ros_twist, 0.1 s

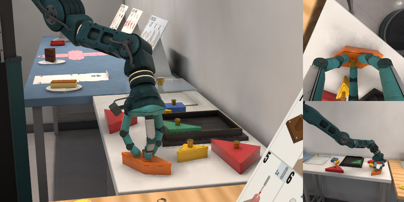R 648 17 46, 0 0 -100, -88 48 0, 25, tips 0 -21 152, 18 10 152, -18 10 152. Base. Camera 1475 -763 439, -70 68 -23, 70 71 -2

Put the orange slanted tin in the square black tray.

twist: {linear: {x: 0.000, y: 0.000, z: 0.000}, angular: {x: 0.00, y: 0.00, z: 0.00}}
gripper: {position: 0.017}
thumb: {thumb_x: 0.000, thumb_y: 0.012, thumb_z: 0.000}
index: {index_x: -0.010, index_y: -0.006, index_z: 0.000}
middle: {middle_x: 0.010, middle_y: -0.006, middle_z: 0.000}
cmd_vel: {linear: {x: 0.000, y: 0.000}, angular: {z: 0.00}}
